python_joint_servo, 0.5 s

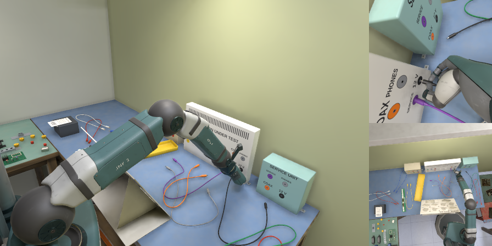R joints -17 60 77 3 116, 770 246 63, 52 73 -45, 32 -65 -69, 1, tips 18 35 106, 19 56 108, 6 45 63. Torso joints 623. Base. Camera 157 -439 720, 39 81 -43, 91 -41 5
arm.servo_j([-0.302, 1.051, 1.347, 0.055, 2.023])
arm.gripper.move(0.001)
arm.move_thumb(0.018, 0.035, 0.106)
arm.move_index(0.019, 0.056, 0.108)
arm.move_middle(0.006, 0.045, 0.063)
torso.move(0.623)
base.move(0.000, 0.000, 0.000)

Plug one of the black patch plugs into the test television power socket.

arm.servo_j([-0.304, 1.081, 1.312, 0.061, 2.024])
arm.move_thumb(0.019, 0.039, 0.104)
arm.move_index(0.020, 0.051, 0.106)
